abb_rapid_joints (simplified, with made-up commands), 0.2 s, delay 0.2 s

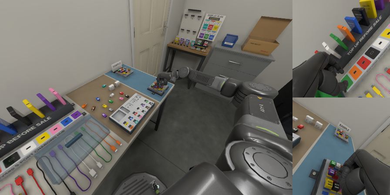R joints 80 73 -84 82 112 -30 -25, 581 -422 50, 22 17 -96, 91 32 27, 0, tips 21 44 80, 17 48 125, 6 44 74, -10 41 66, -22 39 60. L joints 124 107 -107 127 70 -71 33, 363 462 123, 0 0 -100, -98 -20 0, 10, tips 15 -29 124, 16 -64 125, 6 -43 74, -10 -40 66, -21 -39 60. Torso joints 219. Base. Head -29 40. Camera 122 -41 507, 59 -37 -72, -47 -88 5
T_ROB_R: MoveAbsJ [80.3,73.1,-84.5,82.2,111.5,-30.2,-24.9], v10, fine, tool0;
T_ROB_R: g_MoveTo 0.0;
T_ROB_R: Set_thumb [21.3,44.0,80.3];
T_ROB_R: Set_index [17.2,48.0,124.6];
T_ROB_R: Set_middle [6.1,43.7,74.2];
T_ROB_R: Set_ring [-10.2,40.5,66.2];
T_ROB_R: Set_little [-22.3,38.9,59.6];
T_ROB_L: MoveAbsJ [124.2,107.3,-106.7,126.8,70.0,-71.4,33.2], v10, fine, tool0;
T_ROB_L: g_MoveTo 9.5;
T_ROB_L: Set_thumb [14.7,-29.3,124.1];
T_ROB_L: Set_index [15.6,-64.2,125.5];
T_ROB_L: Set_middle [6.3,-43.3,74.1];
T_ROB_L: Set_ring [-9.8,-40.4,66.0];
T_ROB_L: Set_little [-21.3,-39.3,59.6];
Set_torso [219.4];
Set_base [0.0,0.0,0.0];
Set_head [-28.5,40.1];

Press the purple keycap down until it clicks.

T_ROB_R: MoveAbsJ [81.6,74.4,-85.5,86.6,106.5,-29.7,-18.6], v100, fine, tool0;
T_ROB_R: Set_thumb [21.3,44.7,80.0];
T_ROB_R: Set_index [16.9,47.0,124.1];
T_ROB_R: Set_middle [5.7,43.4,74.3];
T_ROB_R: Set_ring [-10.2,40.5,66.1];
T_ROB_R: Set_little [-22.6,39.0,59.5];
T_ROB_L: g_MoveTo 9.8;
T_ROB_L: Set_thumb [15.0,-29.6,124.1];
T_ROB_L: Set_index [15.5,-64.0,125.4];
T_ROB_L: Set_middle [6.2,-43.3,74.2];
T_ROB_L: Set_ring [-9.8,-40.5,65.9];
T_ROB_L: Set_little [-21.1,-39.2,59.8];
